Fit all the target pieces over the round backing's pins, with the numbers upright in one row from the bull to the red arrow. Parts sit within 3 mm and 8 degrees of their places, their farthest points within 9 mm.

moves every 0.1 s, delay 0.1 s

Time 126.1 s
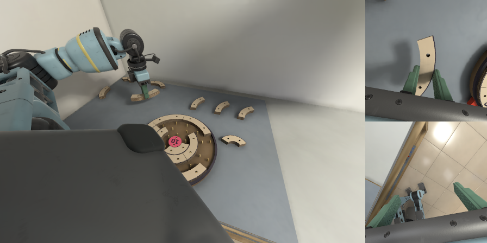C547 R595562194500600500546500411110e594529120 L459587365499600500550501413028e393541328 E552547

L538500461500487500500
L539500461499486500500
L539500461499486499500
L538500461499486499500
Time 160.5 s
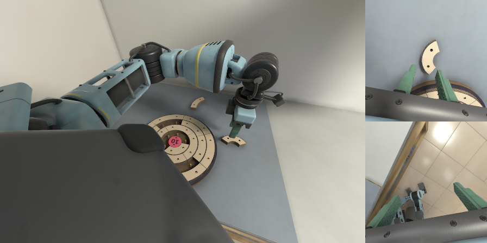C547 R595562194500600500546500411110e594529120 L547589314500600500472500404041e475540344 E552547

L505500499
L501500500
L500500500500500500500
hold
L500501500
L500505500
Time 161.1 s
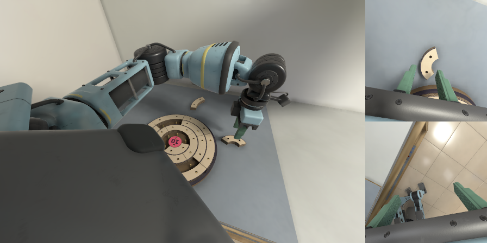C547 R595562194500600500546500411110e594529120 L549589314500600500476500403041e479541343 E552547

L500509499
L500513500
L500515500
L500516500
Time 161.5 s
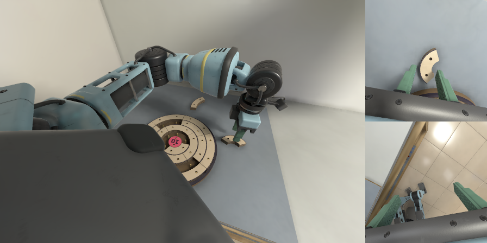C547 R595562194500600500546500411110e594529120 L549593314500600500476500403041e479542343 E552547

L500516500
L500512500
L500507500
hold
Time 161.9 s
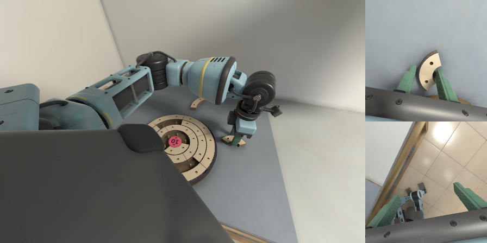C547 R595562194500600500546500411110e594529120 L549599314500600500476500403041e479546343 E552547

hold
L500499500500500500486
hold
hold
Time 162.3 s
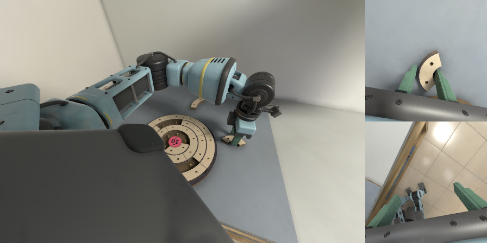C547 R595562194500600500546500411110e594529120 L549599314500600500476500403031e479546343 E552547

hold
L500499500
L500493500500500500497
L500485500
L500475500
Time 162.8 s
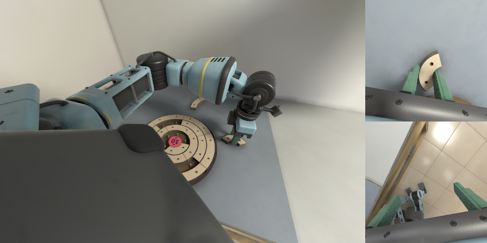C547 R595562194500600500546500411110e594529120 L549598314500600500476500403029e479545343 E552547

L499469499
L493477500500502500500
L485491500500505500500
L471498500500509500500
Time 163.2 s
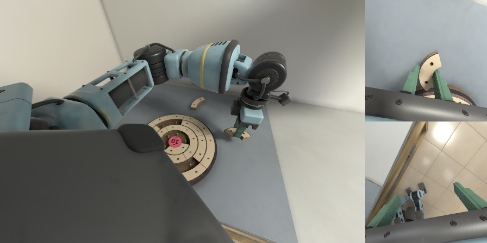C547 R595562194500600500546500411110e594529120 L548587314500600500474500403029e478541343 E552547

L457500500500513500500e463498510
L449501500500516500500
L446501500500517500500
L445501500500517501500
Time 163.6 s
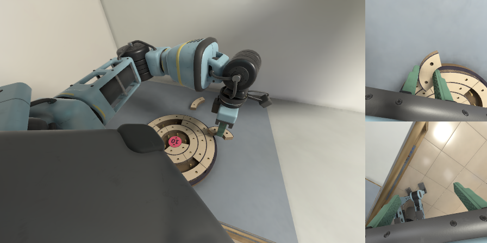C547 R595562194499600500546500411110e594529120 L532587314501600500457501410029e463540347 E552547

L446502500500517501500
L450504500500516501500
L458505500500513501500
L472504500500509501500
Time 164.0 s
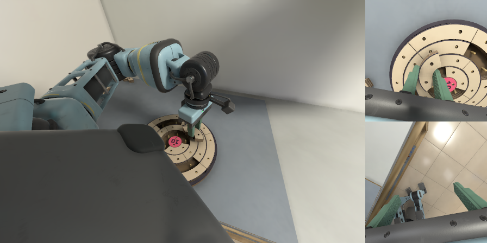C547 R595562194499600500546500411110e594529120 L509588314501600500436501423029e441542348 E552547

L486502500
L495501500500501500500
hold
hold
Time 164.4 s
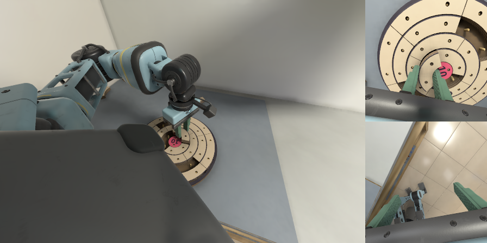C547 R595562194499600500546500411110e594529120 L500589313500600500430500429029e432542347 E552547

L500501500500499501500
L500502501500498501500
L500504501
L500506500
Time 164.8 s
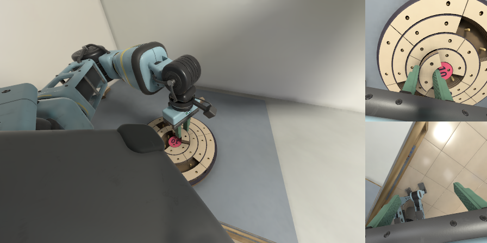C547 R595562194500600500546500411110e594529120 L500589314500600500431500428029e432542347 E552547

L500508500
L500509500
L500509500
L500511500e499500500
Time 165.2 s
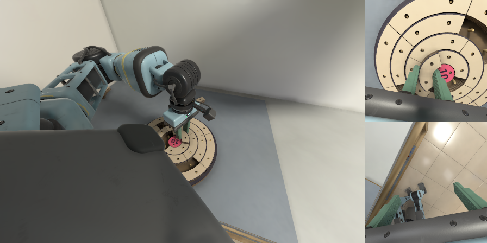C547 R595562194500600500546500411110e594529120 L500592314500600500431500427029e432543347 E552547

L500510500500500500500
hold
hold
hold
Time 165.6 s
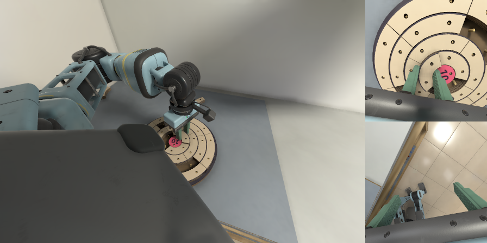C547 R595562194500600500546500411110e594529120 L501593314500600500431500427029e432543347 E552547

L500504500
L500500500500500500504
L500499500
L500498500
L500494500
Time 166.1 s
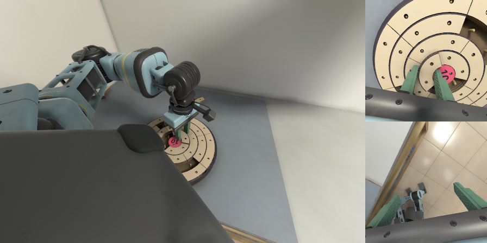C547 R595562194500600500546500411110e594529120 L500593314500600500431500427033e432543347 E552547

L500490500
L500492500
hold
hold
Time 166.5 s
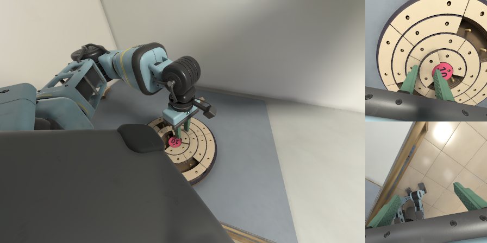C547 R595562194500600500546500411110e594529120 L500590314500600500431500427033e432542347 E552547

L500500500500500500480
hold
hold
hold
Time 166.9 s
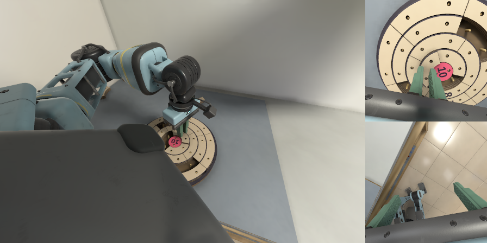C547 R595562194500600500546500411110e594529120 L500590314500600500431500427013e432542347 E552547

L500501500
L500504500
L500508500
L500512500
L500514500
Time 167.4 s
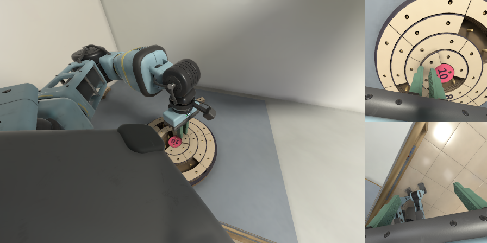C547 R595562194500600500546500411110e594529120 L501592314500600500431500427013e432543347 E552547

L500511500
L501503501
L500500500
L500500500
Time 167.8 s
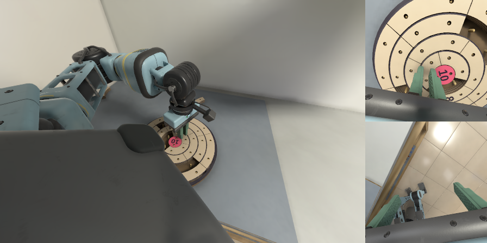C547 R595562194500600500546500411110e594529120 L501593314500600500431500427013e432543347 E552547

hold
hold
L500494500
L500488500
L499487502
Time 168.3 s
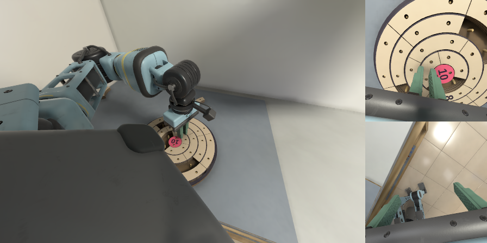C547 R595562194500600500546500411110e594529120 L501591314500600500431500427013e432543347 E552547

L496491505500500500528
L490495514501500501500
L482498525
L475500535502499501500
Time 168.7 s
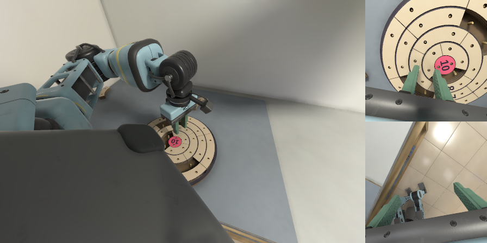C547 R595562194500600500546500411110e594529120 L497588318499600501431500427037e429542346 E552547

L470500542503499502500
L467500545503500502500
L467500545503500502500
L468500545503500502500
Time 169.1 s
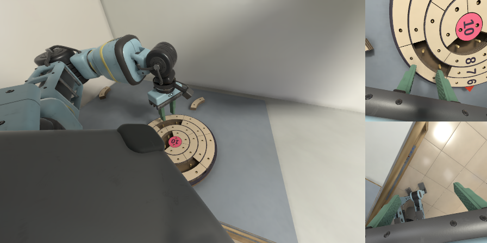C547 R595562194500600500546500411110e594529120 L484588336497600504432501427041e412542340 E552547

L468500545502499503500
L467500545502499503500
L468500545503500502500
L468500545503500502500
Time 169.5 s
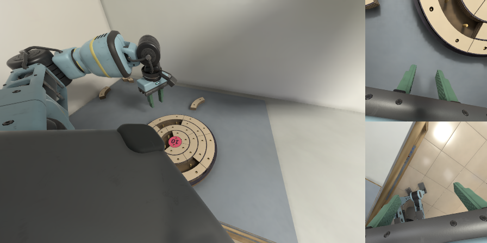C547 R595562194500600500546500411110e594529120 L470588356493600507432501426041e401541333 E552547

L468500545503500502500e490501493
L467500545503499502500e493502495
L468500545503499502500e496501498
L468500545503500502500e499500499
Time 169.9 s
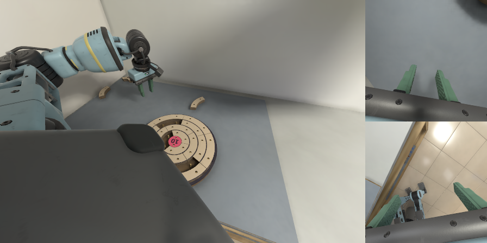C547 R594562194499600500546500411110e594529120 L455587376491599510433502426041e396540330 E552547

L468500545503500502500e501500501
L468500545503500502500e504501503
L468500545504500502500
L468500545503499503500
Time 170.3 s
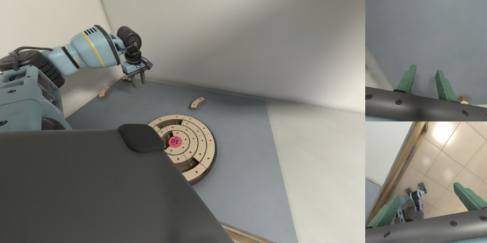C547 R595562194500600500546500411110e594529120 L441587395488598514433502426041e397541330 E552547

L469500545503499503500
L469500546503500502500
L470501545503500502500
L472503541503500502500
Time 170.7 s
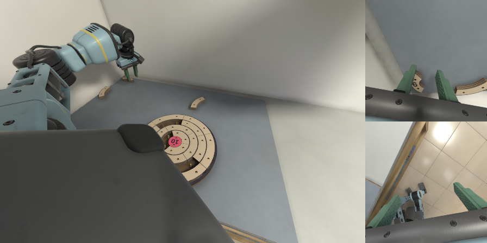C547 R595562194500600500546500411110e594529120 L427587415485597517433503425041e403541335 E552547

L476503536503500502500
L485502524
L494501513502500501500
L499500506
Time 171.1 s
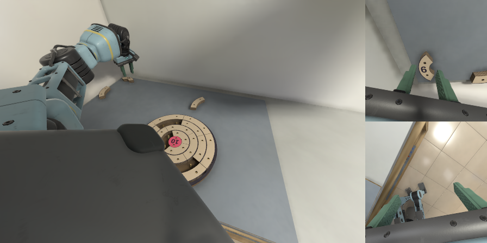C547 R595562194500600500546500411110e594529120 L418589427483597519434503425041e414542341 E552547

L500500502
hold
hold
hold
L499505502500500501500e501497501
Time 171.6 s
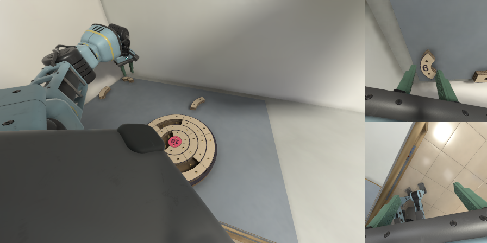C547 R595562194500600500546500411110e594529120 L417589428483596521433504425041e415542342 E552547

L498510503500500503500
L499513503
L500516502500500501500
L498516502
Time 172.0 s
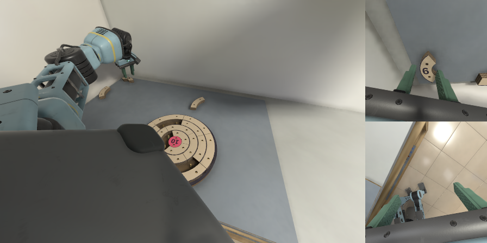C547 R595562194500600500546500411110e594529120 L417593429480596521433502425041e416542342 E552547

L497515503
L498511502
L499506501
hold
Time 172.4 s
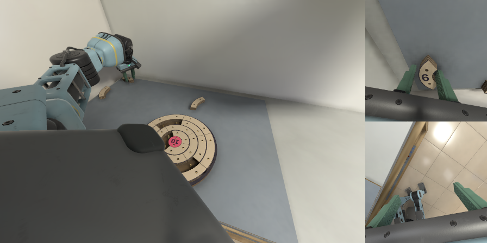C547 R595562194500600500546500411110e594529120 L416599430480596521433502425041e418544343 E552547

hold
L500500501500500500485
hold
hold
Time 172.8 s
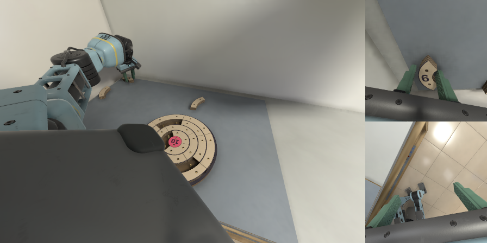C547 R595562194500600500546500411110e594529120 L416599431480596521433502425033e418544343 E552547

hold
L500498499
L500493499
L500486500
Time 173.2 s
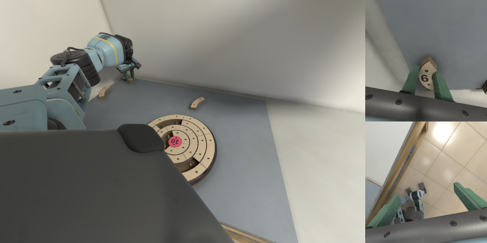C547 R595562194500600500546500411110e594529120 L416598430480596521433502425029e418544343 E552547

L500471501
L500460500
L501465497500499501500
L504477493500497500500
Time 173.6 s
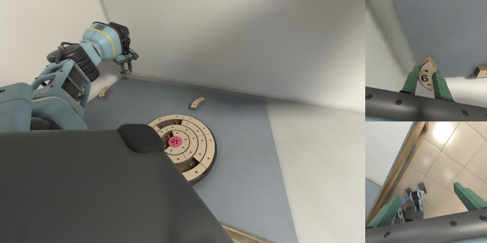C547 R595562194500600500546500411110e594529120 L416585430480596521434502425029e418541343 E552547

L511489481500492499500
L519497468499487497500
L523500459499484496500
L526501455498482496500
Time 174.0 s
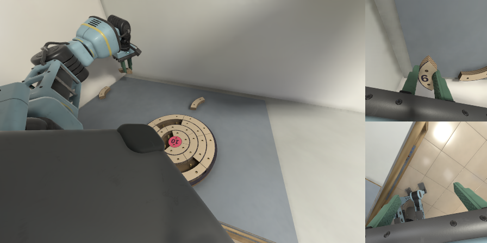C547 R595562194500600500546500411110e594529120 L422581420479596518445504417029e411540340 E552547

L527502455498482497500
L527501455498482497500
L527501454498481497500
L527501454498481497500
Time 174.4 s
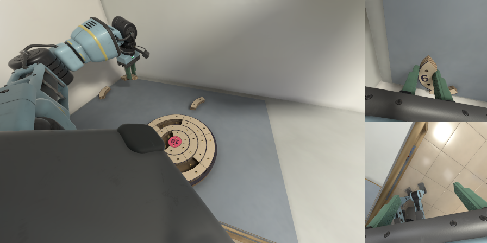C547 R595562194500600500546500411110e594529120 L433581401479597511469504405029e401541334 E552547

L527501455498481498500
L527501454497481498500
L527501454497482498500
L527501454498481499500
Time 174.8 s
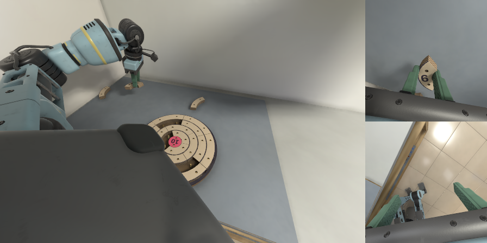C547 R595562194500600500546500411110e594529120 L444581381480598504497503400029e398540331 E552547

L527501455498481500500
L528501455497481500500
L528501454497481500500
L528501454498481500500
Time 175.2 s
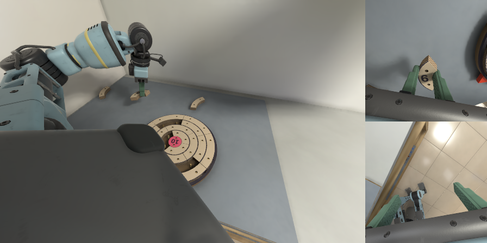C547 R595562194500600500546500411110e594529120 L456581362480598496525501403029e398540332 E552547

L527501454498482500500
L527500454497482501500
L528500454497481501500
L528501455498481502500e520500513
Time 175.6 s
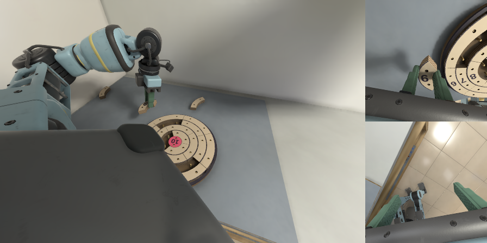C547 R595562194500600500546500411110e594529120 L467581342480597489550500413029e403541335 E552547

Re498498499 L527503454498482502500e523498513
L527506455497482502500e525498513
L526511456497482503500
L524515459498484503500
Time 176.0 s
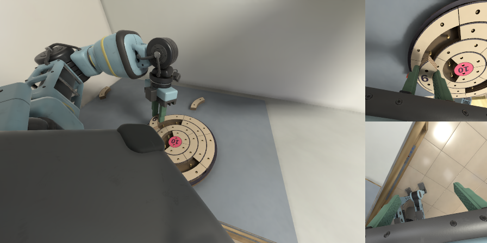C547 R595562194500600500546500411110e594528120 L479583323481596482572501430029e413541340 E552547

L517513471498488502500
L510508484499493501500
L504504493499497500500
hold
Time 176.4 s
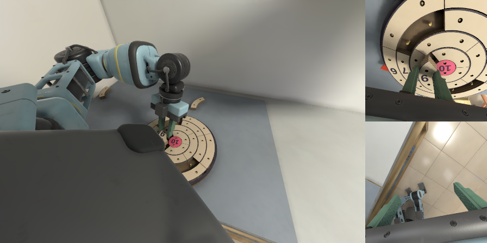C547 R595562194500600500546500411110e594528120 L485588312481596477581502442029e422542344 E552547

hold
hold
L502502499500498500500
L503505498500496500500
L502508499500497500500
